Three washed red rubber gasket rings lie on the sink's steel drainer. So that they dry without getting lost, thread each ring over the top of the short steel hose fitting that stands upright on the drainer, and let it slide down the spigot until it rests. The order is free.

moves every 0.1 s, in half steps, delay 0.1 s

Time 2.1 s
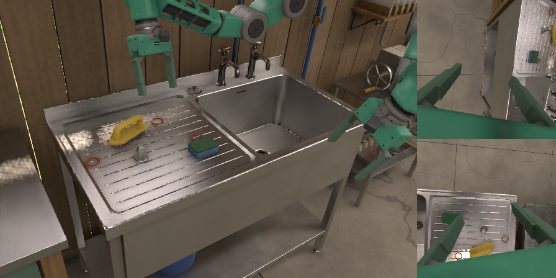C535 R472623475520592465437485424104e534596546 L587635425461591513462471588104e651612495

hold
hold
hold
hold
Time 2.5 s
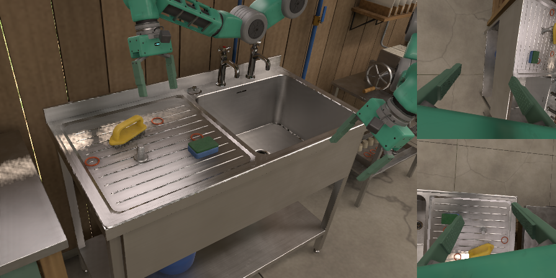C535 R472623474520591465437485424104e534596545 L587635425461591513462471588104e652612495

R494506502502504499500
R487512503504508499500
R477522504507516499500
R470528505509524498500
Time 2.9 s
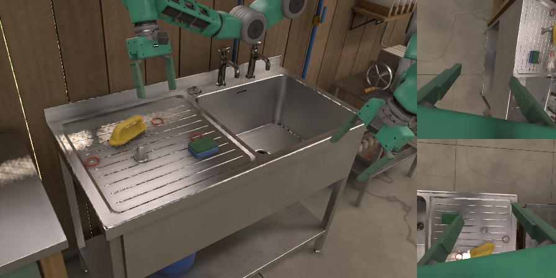C535 R470624475520592466435486426104e534596545 L587635425461591513462471588104e652612495

R465536509510532496500
R461536510511536498500
R460538508513540500500
R461538507513540500500
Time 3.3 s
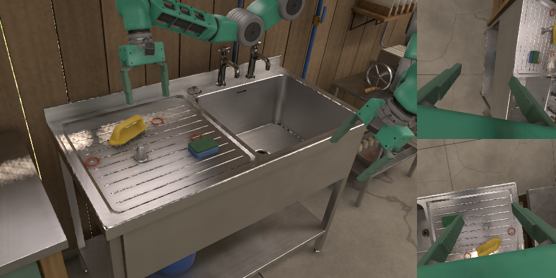C535 R463631476514594469420492440104e532598544 L587635425461591513462471588104e652612495

R461538510511540501500
R461538510511540501500
R461538510510540502500
R460538508508542503500
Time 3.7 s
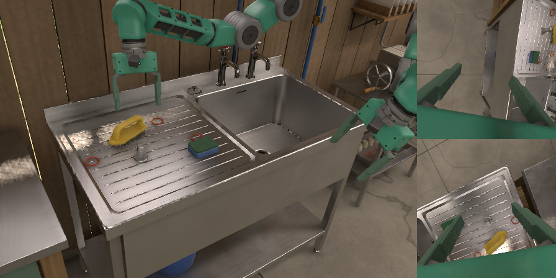C535 R456639478507596474407496464104e530600543 L588635425461591513462471588104e652612495

R460536508507542505500
R459536511507540505500
R459536511505540503500
R459536511504540505500
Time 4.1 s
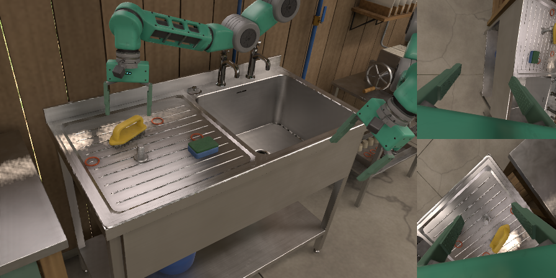C535 R448646480498597478401495490104e529602542 L588635425461591513462471588104e652612495

R461536510502542506500
R462536511502542509500
R462536511502540509500
R461536513499540508500
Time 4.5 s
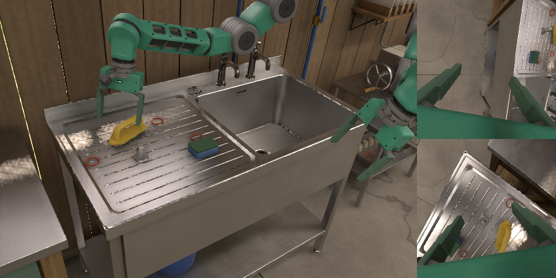C535 R440653482488598482402491518104e528605542 L588635425461591513462471588104e652612495

R459534511499540508500
R461534513498542510500
R462534511498542510500
R464536513495540510460
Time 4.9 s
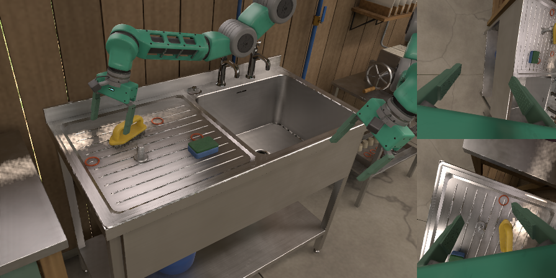C535 R432660484478597486411487544104e527606541 L587635425461591513462471588104e652612495

R464536513494540511460
R464534513492540512460
R465536512492540512500
R465534512492538512467
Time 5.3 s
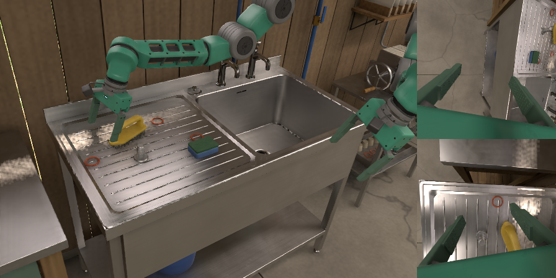C535 R425667486468594489427484567092e527608542 L588635425461591513462471588104e652612495

R465534512489538512500
R468536512489538512500
R469538513486538512500
R468536512485536513500
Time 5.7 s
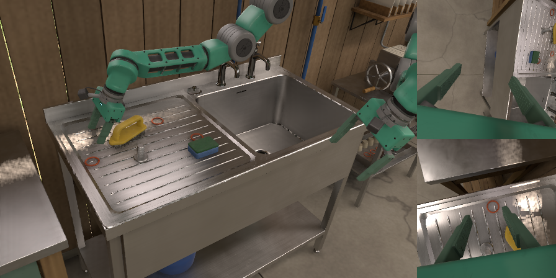C535 R419674489459591492448484584064e526610541 L588635425461591513462471588104e652612495

R469538513485536513500
R472538511485536513500
R474540509482536513500
R475542511482534513500
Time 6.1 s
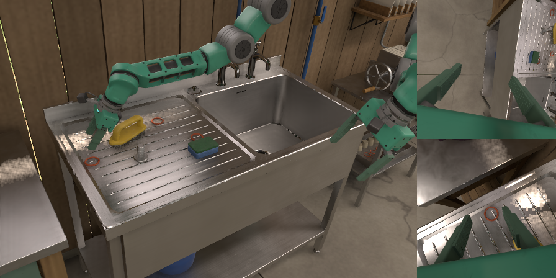C535 R413681491450586494471490595064e526612541 L587635425461591513462471588104e652612495

R478546511485528510500
R481546509487524509500
R488540505491516505500
R494532502495508504500
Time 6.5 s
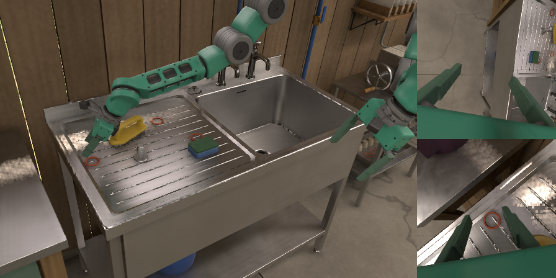C535 R409690493443582495490499599064e524612541 L587635425461591513462471588104e652612495

R500522500
R500514500
hold
R500502500
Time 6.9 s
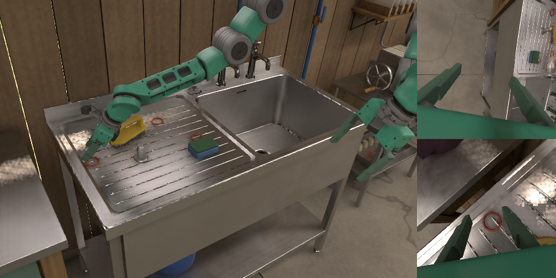C535 R408694493442582496492500600064e523612540 L588635425461591513462471588104e652612495

hold
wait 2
R503508503
R502518506
R505530509
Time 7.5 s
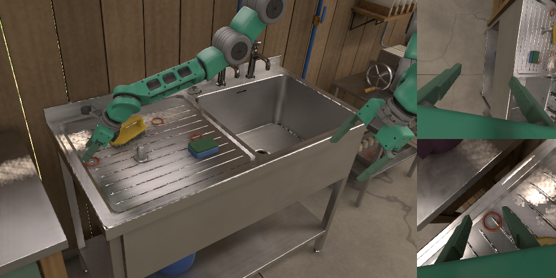C535 R408694493442581496492500600064e523612540 L587635425461591513462471588104e652612495

R502534506
R503534503
R501530502500500500474
R500518500
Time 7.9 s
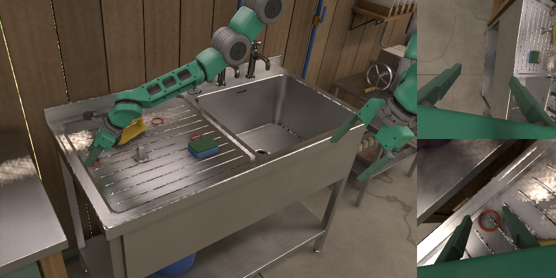C535 R409701494442582496492500600064e522612539 L587635425461591513462471588104e652612495

R500512500
hold
hold
hold
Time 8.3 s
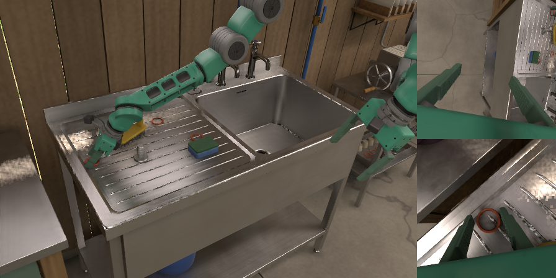C535 R409703494442582495492500600050e521612539 L587635424461591513462471588104e652612495

hold
hold
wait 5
R504492502
R511482504500502500500
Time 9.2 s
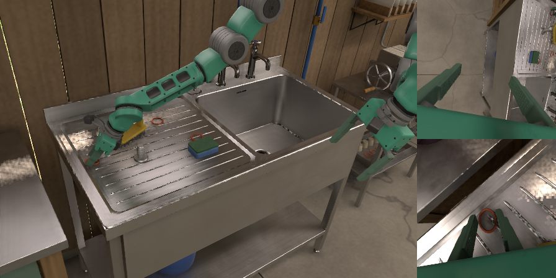C535 R409703494442582496492500600038e521612539 L587635425461591513462471588104e652612495

R524462506500506500500
R539450509499510498500
R560438512499514498500
R578438517500518497500
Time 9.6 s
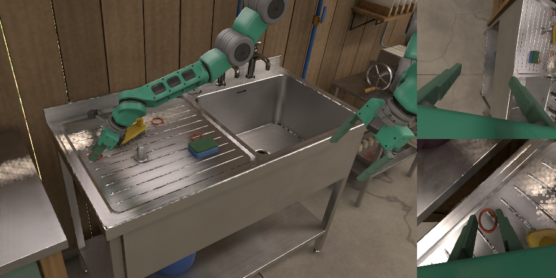C535 R413697495442582497495500600038e527614542 L587635425461591513462471588104e652612495

R591444519502520499500
R598452521500520497500
R599462520500520497500
R596468520500518497500
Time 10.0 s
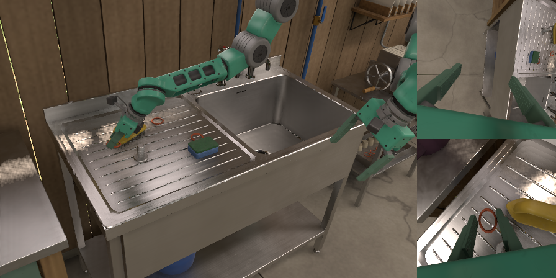C535 R430686499443582504507500600038e542618549 L587635425461591513462471588104e652612495

R581484517502514499500
R563498515502510499500
R539512509
R520518504500504500500
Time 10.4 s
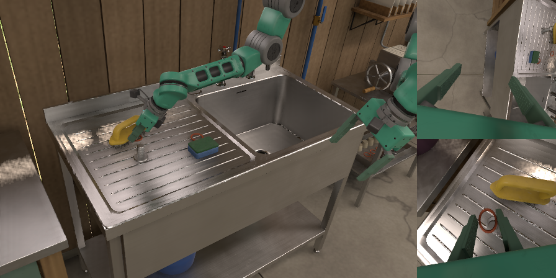C535 R446682502445583510517500599038e553618556 L588635425461591513462471588104e652612495

R507516502
R503510500
hold
hold
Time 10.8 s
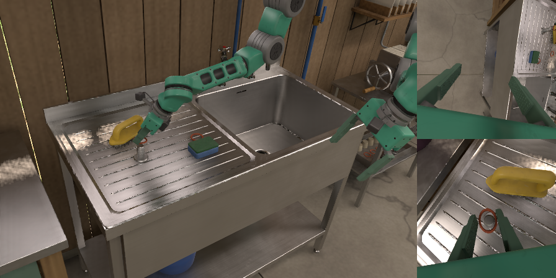C535 R449685503445583510519500598038e554618558 L588635425461591513462471588104e652612495

hold
R498504501
R498508501
R500518503
R501524502
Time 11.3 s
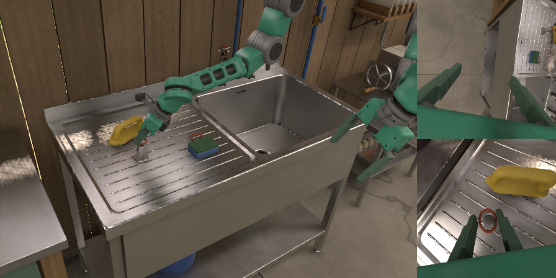C535 R449685503445583511519500598038e554618557 L587635425461591513462471588104e652612495

R501532502
R500534500
R499536498
R500536500
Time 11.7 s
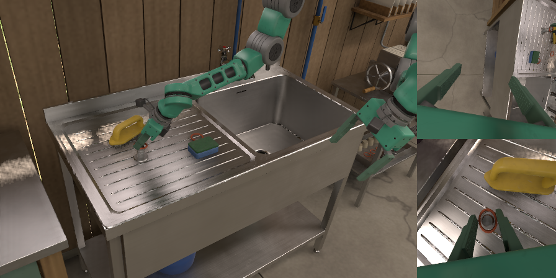C535 R449691503445583511519500598038e553619557 L588635425461591513462471588104e652612495

R500534500
R500530500500500500522
R500522500
R500514500
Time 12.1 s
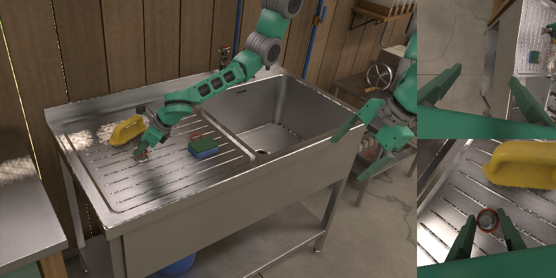C535 R448698503445583511519500598044e552619556 L587635425461591513462471588104e652612495

hold
hold
hold
hold
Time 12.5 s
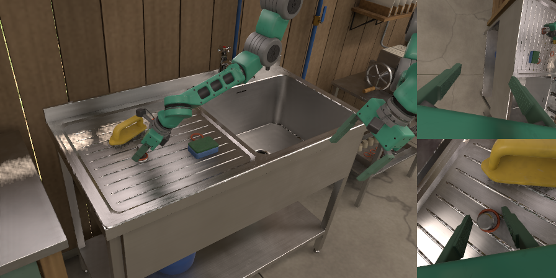C535 R448699503445583511519500598064e552620556 L588635425461591513462471588104e652612495

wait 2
R500490500
R500476500
R500454503
R501434510
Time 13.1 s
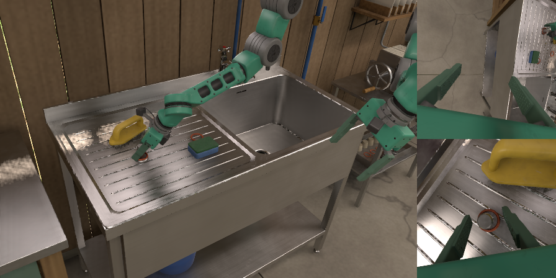C535 R449698503445583511519500598063e552619556 L588635425461591513462471588104e652612495

R504420529499502498500
R506414550499504498500
R510430576500506500500
R513448595500506500500
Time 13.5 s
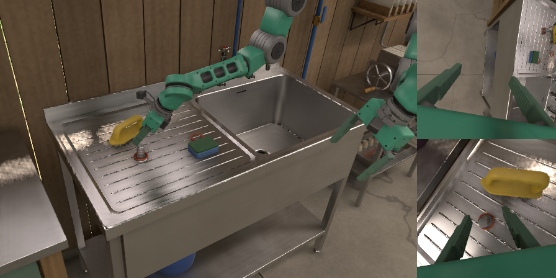C535 R449683508446583510520501598063e557618560 L587635425461591513462471588104e652612495

R515472609502506499500
R514484612
R514498614503506500500
R516506613501506502500
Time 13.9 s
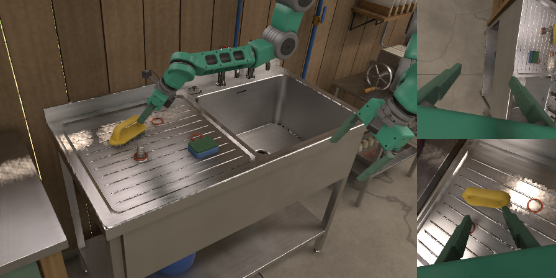C535 R452676528446584512523500597063e568616565 L587635425461591513462471588104e652612495

R514516612500506500500
R515526609500504500500
R512542600500504500500
R511554586501504502500
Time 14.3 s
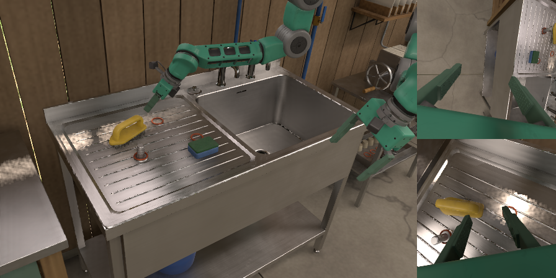C535 R454678549447584514526500597063e579613564 L588635425461591513462471588104e652612495

R508562559501504502500
R505558533
R502548514500502500500
R501534504
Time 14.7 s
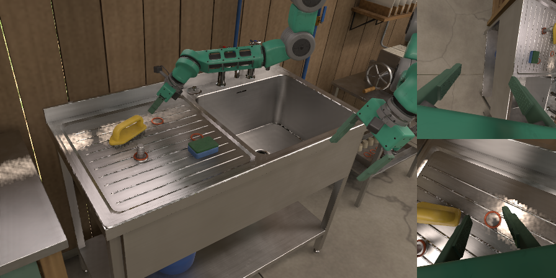C535 R456689562447583515528500596063e581614560 L588635425461591513462471588104e652612495

R500520500
R500510500
R500504500
hold
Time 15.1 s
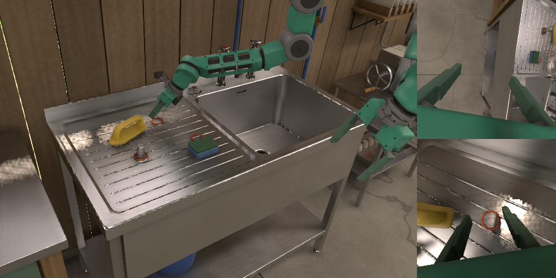C535 R456694562447583515529500596063e580614559 L588635425461591513462471588104e652612495

hold
R501508502
R500518503
R501530504
R500534503
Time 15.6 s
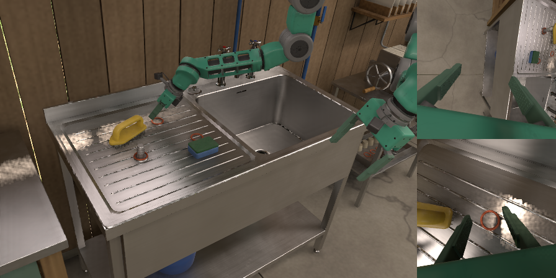C535 R456696563447583515529500596063e580615559 L587635425461591513462471588104e652612495

R501534502
R503528500500500500475
R500518500
R500512500
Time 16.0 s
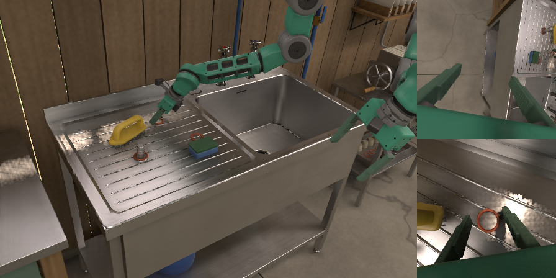C535 R456702563447583515529500596063e578616559 L588635425461591513462471588104e652612495

hold
hold
R500506500
hold
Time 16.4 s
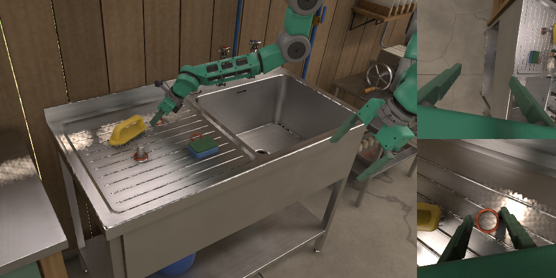C535 R456703563447583516529500596054e578616559 L587635425461591513462471588104e652612495

hold
hold
hold
hold
hold
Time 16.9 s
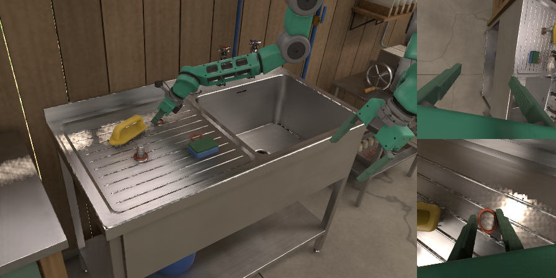C535 R456704563447583515528500596039e578616559 L587635425461591513462471588104e652612495

hold
R500490500
R500476500
R499450496
R497430487500498500500
R493414467500496500500
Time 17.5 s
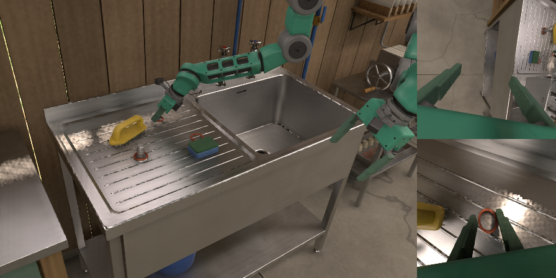C535 R456699563447583515529500596039e579615559 L588635425461591513462471588104e652612495

R493410446
R490418424500496500500
R488428410500496500500
R485442400500494500500
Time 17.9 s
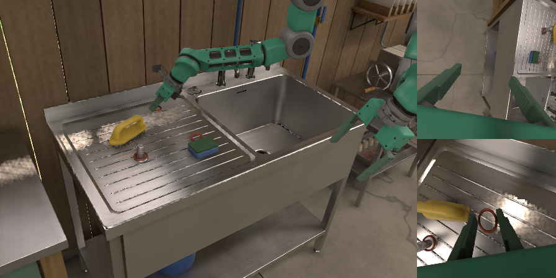C535 R455683554446583514526500596039e580613563 L588635425461591513462471588104e652612495

R482450394500494500500
R484462387
R484470384500496500500
R484480384500494500500
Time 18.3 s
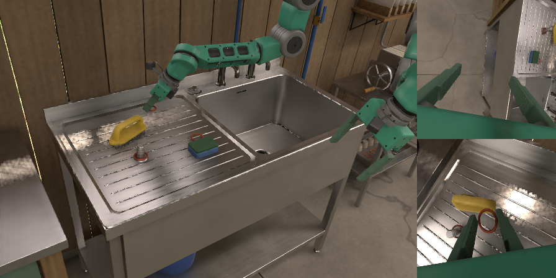C535 R452673534446583513523500597039e572615566 L587635425461591513462471588104e652612495

R484492387
R487516393500494500500
R488540407
R493558437499496498500
